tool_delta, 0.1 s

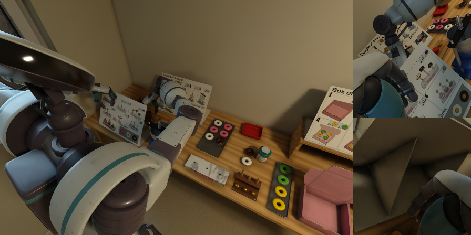R -223 868 944, 1 100 0, -99 1 -12, 43, tips 22 26 153, 30 89 155, 5 90 155. L -453 675 816, 0 100 0, -90 0 -44, 28, tips 21 -34 153, 30 -82 155, 5 -82 155. Base. Camera 1775, -3 70 71, 100 4 0

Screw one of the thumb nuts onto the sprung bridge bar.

R501500524500500500501t500500500i500500500m500500500 L500500500500500500501t500499500i500500500m500500500 B500500500
